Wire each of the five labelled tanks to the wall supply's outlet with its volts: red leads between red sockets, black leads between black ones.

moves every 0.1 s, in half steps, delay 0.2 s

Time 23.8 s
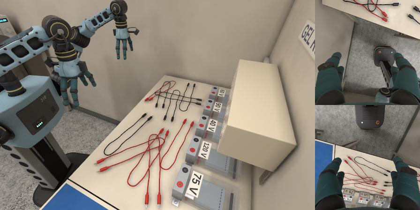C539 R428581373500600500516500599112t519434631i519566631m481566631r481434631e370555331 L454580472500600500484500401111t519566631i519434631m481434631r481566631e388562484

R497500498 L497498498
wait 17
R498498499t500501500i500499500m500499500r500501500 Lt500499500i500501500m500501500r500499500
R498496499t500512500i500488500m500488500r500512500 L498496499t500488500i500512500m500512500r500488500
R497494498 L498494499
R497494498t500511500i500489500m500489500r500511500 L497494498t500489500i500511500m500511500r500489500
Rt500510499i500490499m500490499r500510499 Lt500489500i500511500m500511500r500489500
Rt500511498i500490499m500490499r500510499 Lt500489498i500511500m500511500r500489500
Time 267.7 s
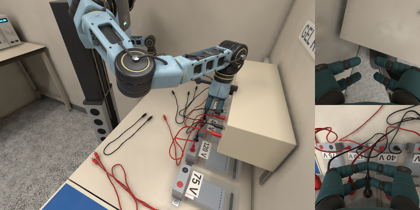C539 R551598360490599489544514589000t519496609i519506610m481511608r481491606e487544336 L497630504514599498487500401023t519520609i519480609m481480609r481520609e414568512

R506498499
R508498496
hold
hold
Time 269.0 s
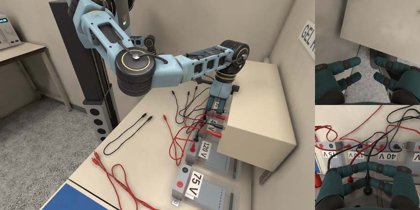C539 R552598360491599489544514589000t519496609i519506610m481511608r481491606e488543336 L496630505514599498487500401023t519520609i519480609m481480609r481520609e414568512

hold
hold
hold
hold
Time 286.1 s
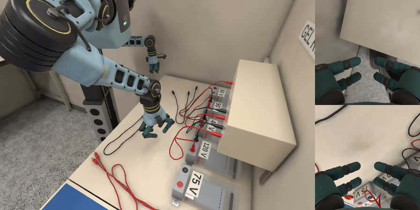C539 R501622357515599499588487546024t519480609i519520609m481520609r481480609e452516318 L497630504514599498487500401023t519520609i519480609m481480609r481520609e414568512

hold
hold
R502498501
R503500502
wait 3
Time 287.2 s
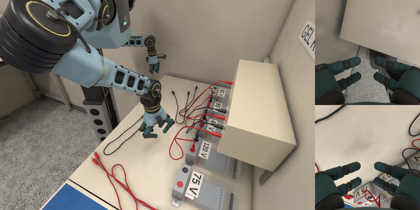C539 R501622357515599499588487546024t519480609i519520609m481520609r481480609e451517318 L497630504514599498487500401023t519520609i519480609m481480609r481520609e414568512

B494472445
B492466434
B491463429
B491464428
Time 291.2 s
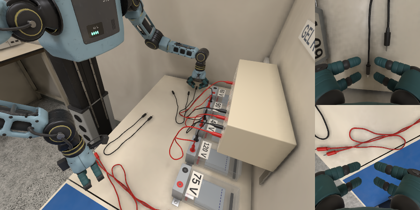C539 R448622313513599494560487421024t519480609i519520609m481520609r481480609e387517296 L564639467500600500405500532023t519520609i519480609m481480609r481520609e495570497

L492530494
L495534496
L497530500
L497524500
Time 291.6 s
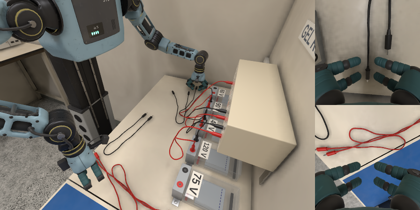C539 R448622313513599494560487421024t519480609i519520609m481520609r481480609e387517296 L563643466500600501406500533023t519520609i519480609m481480609r481520609e495570496

L497514500
hold
hold
Li500499501
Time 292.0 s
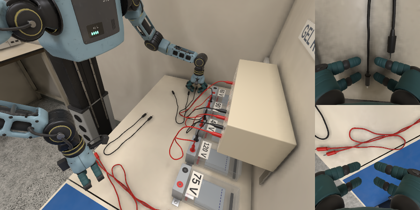C539 R448622313513599494560487421024t519480609i519520609m481520609r481480609e387517296 L563646466500600501406500533023t519520609i519480609m481480609r481520609e495571495

hold
Lt500496501i500504501m500505501r500495501
hold
L499508502t500496501i500504501
Lt500495500i500505500m500505500r500495500
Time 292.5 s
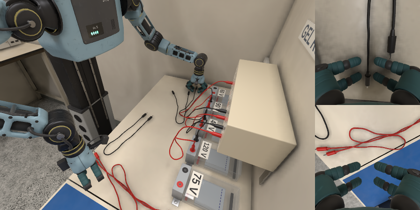C539 R448622313513599494560487421024t519480609i519520609m481520609r481480609e387517296 L563646466500600500406500533020t519518609i519482609m481482609r481518609e495571494

Lt500495500i500505500m500505500r500495500
hold
Lt500496501i500504501m500502501r500500501
Lt500496501i500504501m500499501r500501501
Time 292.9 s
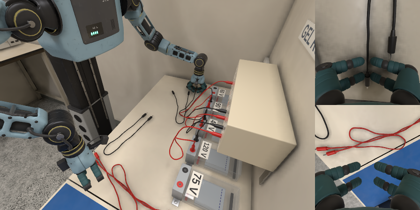C539 R448622313513599494560487421024t519480609i519520609m481520609r481480609e387517296 L563646466500600500406500533009t519513608i519487608m481487608r481513608e495571494

Lt500496501i500504501
Lt500496501i500504501
Lt500496501i500504501
Lt500497498i500505497m500506497r500494497
Lt500490491i500516486m500517487r500484487
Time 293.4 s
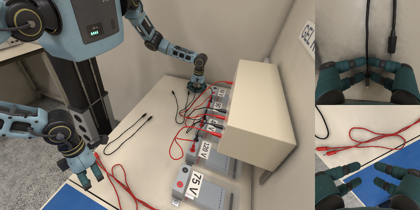C539 R448622313513599494560487421024t519480609i519520609m481520609r481480609e387517296 L563646466500600500406500533001t519508609i519491609m481487609r481513609e495571494

Lt500485484i500523476m500523477r500477477
Lt500484483i500523474m500523475r500477475
Lt500486486i500521477m500522477r500478477
Lt500487488i500519479m500521478r500478478
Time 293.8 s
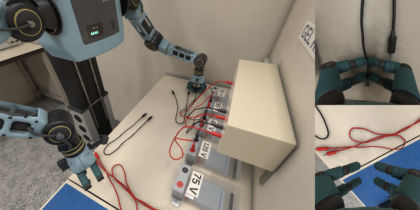C539 R448622313513599494560487421024t519480609i519520609m481520609r481480609e387517296 L563647466500600500406500533000t519506607i519494607m481490607r481511607e495571494

hold
L497498500
L497470500
L497434500497502500500
L496390502497506500500
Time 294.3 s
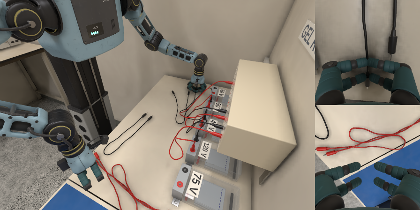C539 R448622313513599494560487421024t519480609i519520609m481520609r481480609e387517296 L563647466500600501406500533000t519505606i519495606m481490606r481510607e495571494

L491362498497514500500
L480352493494530501500
L472354487492550501500
L466370475490566500500
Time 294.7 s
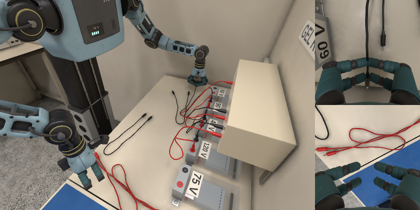C539 R448622313513599494560487421024t519480609i519520609m481520609r481480609e387517296 L563632466501600500407501536000t519505606i519495606m481490607r481510607e494568500

L462386464489576502500
L461406452490582500500
L463422443488586499500
L467440436490588497500
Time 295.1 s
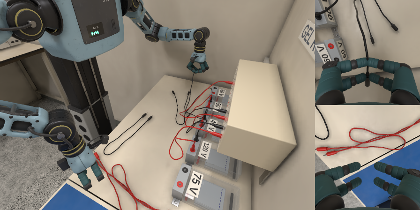C539 R448622313513599494560487421024t519480609i519520609m481520609r481480609e387517296 L558609462501600494424504565000t519505606i519495606m481490607r481510607e495562508

L475452432490590497500
L492466430491592496500
L507476426490592493500
L528488421492588491500
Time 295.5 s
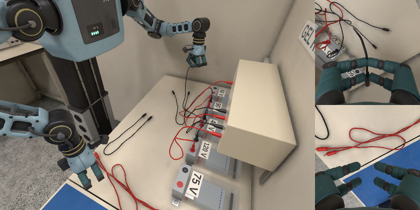C539 R448622313513599494560487421024t519480609i519520609m481520609r481480609e387517296 L553598452498599490459509591000t519505606i519495606m481490607r481510607e499558509

L546498417494584491500
L568506414496572492500
L584514413496560492500
L584516423496536495500
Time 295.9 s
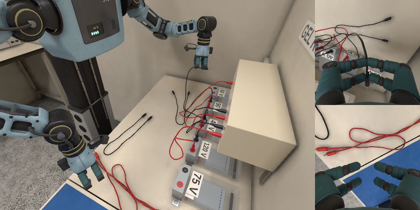C539 R448622313513599494560487421024t519480609i519520609m481520609r481480609e387517296 L556595438496599487518514597000t519505606i519495606m481490607r481510607e509557500

L571516440498518496500
L545510466
L521504485
hold
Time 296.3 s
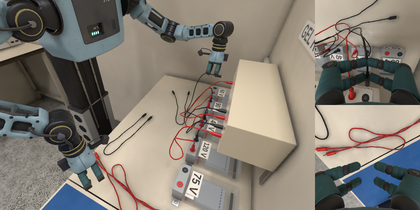C539 R448622312513599494560487421024t519480609i519520609m481520609r481480609e387517296 L570597424494599487544514589000t519505606i519495606m481490607r481510607e519556484

hold
hold
hold
hold
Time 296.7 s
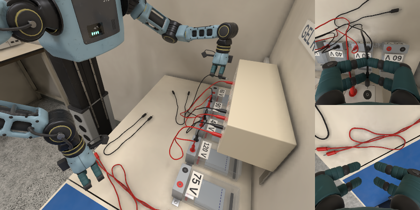C539 R448622313513599494560487421024t519480609i519520609m481520609r481480609e387517296 L573598422495599487544514589000t519505606i519495606m481490607r481510607e520556481

L510498497
L519494494
L527494490
L527496487
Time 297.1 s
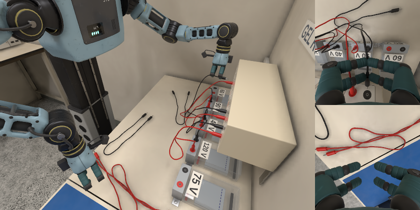C539 R448622313513599494560487421024t519480609i519520609m481520609r481480609e387517296 L573598422495599487544514589000t519505606i519495606m481490607r481510607e520556480

L522498491
L515498493
L507498498
hold
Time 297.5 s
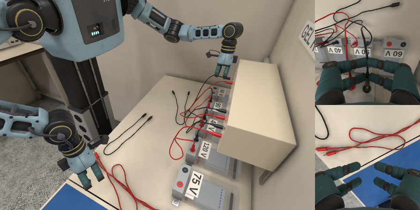C539 R448622313513599494560487421024t519480609i519520609m481520609r481480609e387517296 L578597420495599487544514589000t519505606i519495606m481490607r481510607e523554476

hold
hold
L510502497
L518502493
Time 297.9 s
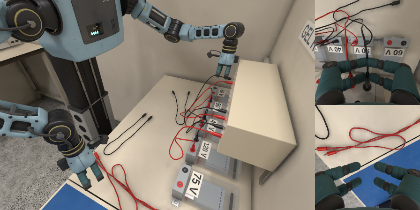C539 R448622313513599494560487421024t519480609i519520609m481520609r481480609e387517296 L579597419495599487544514589000t519505606i519495606m481490607r481510607e523554475

L522502491
L523500489
L520502493
hold
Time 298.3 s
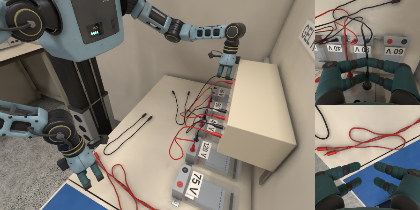C539 R448622313513599494560487421024t519480609i519520609m481520609r481480609e387517296 L580597419495599487544514589000t519505606i519495606m481490607r481510607e524553473

hold
hold
L508500499i500519480m500521479r500479478
L503498502t500493493i500513487m500516486r500484485
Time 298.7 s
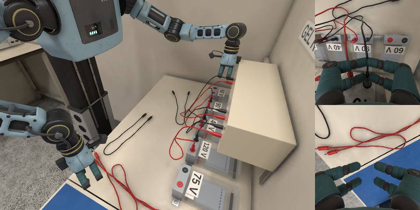C539 R447622313514599494560487421024t519480609i519520609m481520609r481480609e387517296 L581597418496599487544514589000t519505606i519495606m481490607r481510607e524552471

L502498504t500505500i500498498m500502497r500497497
Lt500514503i500486503m500491502r500508502
Lt500515503i500484503m500490502r500510502
L502500501t500514503i500484503m500490502r500511502
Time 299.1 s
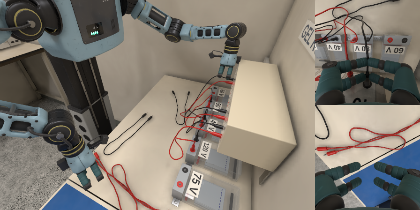C539 R448622313513599494560487421024t519480609i519520609m481520609r481480609e387517296 L581597418496599486544514589000t519507606i519494606m481489607r481511607e524553473

Lt500506501i500493501m500494501r500506501
Lt500501501i500498501m500498501
Lt500498500
L495498504m500501500
